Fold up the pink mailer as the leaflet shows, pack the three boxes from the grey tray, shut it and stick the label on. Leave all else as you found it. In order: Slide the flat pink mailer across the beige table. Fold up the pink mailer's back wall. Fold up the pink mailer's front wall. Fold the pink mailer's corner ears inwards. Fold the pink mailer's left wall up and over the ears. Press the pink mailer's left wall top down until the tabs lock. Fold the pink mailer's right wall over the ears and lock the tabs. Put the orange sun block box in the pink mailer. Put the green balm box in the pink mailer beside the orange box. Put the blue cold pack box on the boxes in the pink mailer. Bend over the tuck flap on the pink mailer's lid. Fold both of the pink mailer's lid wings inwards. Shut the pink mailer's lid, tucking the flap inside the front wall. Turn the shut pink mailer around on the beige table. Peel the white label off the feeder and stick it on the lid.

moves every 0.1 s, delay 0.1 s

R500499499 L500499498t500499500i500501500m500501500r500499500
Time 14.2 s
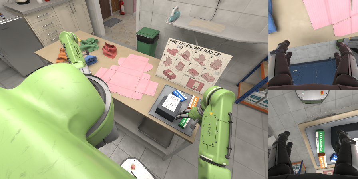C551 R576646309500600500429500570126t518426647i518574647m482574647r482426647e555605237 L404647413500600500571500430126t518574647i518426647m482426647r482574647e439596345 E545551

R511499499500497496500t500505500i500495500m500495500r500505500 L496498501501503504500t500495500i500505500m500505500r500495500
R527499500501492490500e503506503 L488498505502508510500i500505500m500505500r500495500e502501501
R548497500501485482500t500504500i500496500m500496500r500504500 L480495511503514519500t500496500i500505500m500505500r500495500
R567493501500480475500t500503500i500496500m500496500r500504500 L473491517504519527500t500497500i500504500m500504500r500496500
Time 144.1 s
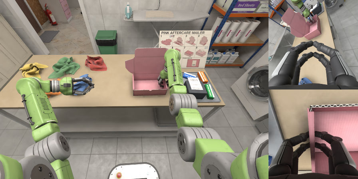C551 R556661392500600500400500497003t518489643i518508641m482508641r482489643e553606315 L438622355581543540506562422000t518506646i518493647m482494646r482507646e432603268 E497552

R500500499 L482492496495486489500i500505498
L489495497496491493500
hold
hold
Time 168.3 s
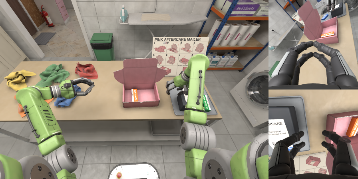C551 R566640361486598514401486502050t518467647i518533647m482533646r482467646e558605281 L440620355578535553530554421000t518506646i518493646m482494646r482507646e437614261 E497552

R556499492496503503500
R557499492497503502500
R557499492497502502500
R556499492497502502500
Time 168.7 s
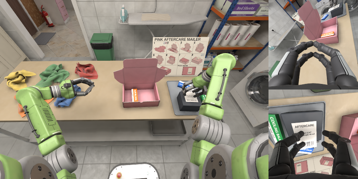C551 R590640357482598509402481506050t518467647i518533647m482533646r482467646e568600285 L440620355577535553530554421000t518506646i518493646m482494646r482507646e437614261 E497552

R556499492496503502500
R556500492496503502500
R552499492497502502500
R532499495499501501500
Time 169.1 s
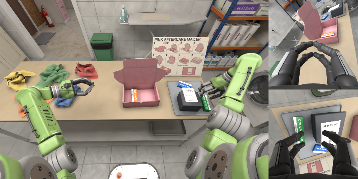C551 R614640354477597504403477511050t518467647i518533647m482533646r482467646e583594291 L440620355577535553530554421000t518506646i518493646m482494646r482507646e436614261 E497552

R511499498
R499499499
hold
R498499501
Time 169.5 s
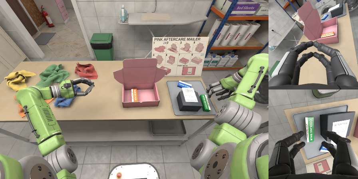C551 R622640353476597503404475512050t518467647i518533647m482533646r482467646e588591293 L440620355577535553529554421000t518506646i518493646m482494646r482507646e436614261 E497552

R499499509500501500500
R500499515 Lt500497499m500503498
R500499511
hold
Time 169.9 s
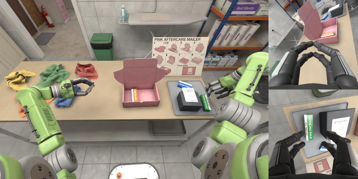C551 R622640357476597503404475513050t518467647i518533647m482533646r482467646e589590296 L440620355577535553530554421000t518506646i518493646m482494646r482507646e436614261 E497552

hold
hold
hold
R499499499
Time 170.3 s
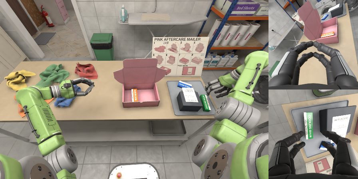C551 R622640358476597503404476513050t518467647i518533647m482533646r482467646e589591296 L440620355577535553530554421000t518506646i518493646m482494646r482507646e436614261 E497552

R498499499 Lt500498499
R498499499
hold
hold
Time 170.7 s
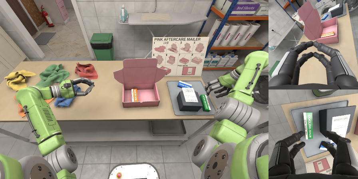C551 R622640357476597503404476513050t518467647i518533647m482533646r482467646e589591296 L440620355577535553530554421000t518506646i518493646m482494646r482507646e436614261 E497552

R497517492500501500500
R496535487
R496544490
R498540496
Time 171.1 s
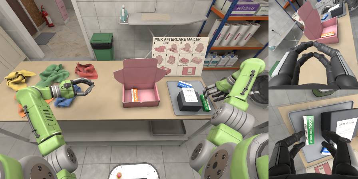C551 R621650354476597503404476514050t518467647i518533647m482533646r482467646e588596294 L440620355577535553530554421000t518506646i518493646m482494646r482507646e436614261 E497552

R499533498
R500522499
R500511499
R499503499
